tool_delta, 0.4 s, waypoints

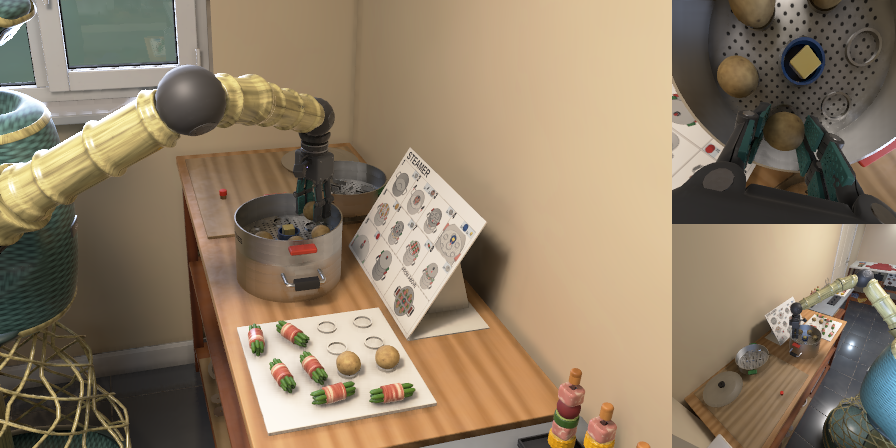R -33 777 1605, 0 100 1, -73 -1 69, 45. Base. Camera 927, 1 45 89, 100 -3 0

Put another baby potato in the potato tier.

R500500502500500502498 B500500500
